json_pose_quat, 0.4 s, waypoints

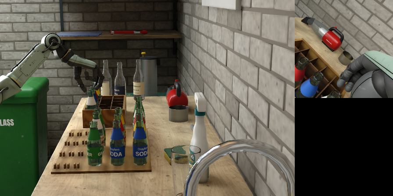R 519 -357 1078, 10 -13 -99, 54 -83 17, 31, tips 19 30 148, 32 79 150, 8 82 149, -13 50 70. Base. Camera -1303 -1178 1466, 93 29 -22, 29 -96 -1
{"arm": {"position": [0.519, -0.357, 1.078], "rotation": [0.078, 0.956, 0.283, 0.029], "gripper": 0.031, "thumb": [0.019, 0.030, 0.148], "index": [0.032, 0.079, 0.150], "middle": [0.008, 0.082, 0.149], "ring": [-0.013, 0.050, 0.070]}, "base": [0.000, 0.000, 0.000]}

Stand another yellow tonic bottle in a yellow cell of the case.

{"arm": {"position": [0.405, -0.456, 1.095], "rotation": [0.082, 0.971, 0.225, 0.021], "gripper": 0.041, "thumb": [0.019, 0.025, 0.149], "index": [0.031, 0.087, 0.149], "middle": [0.008, 0.086, 0.150], "ring": [-0.013, 0.048, 0.079]}}
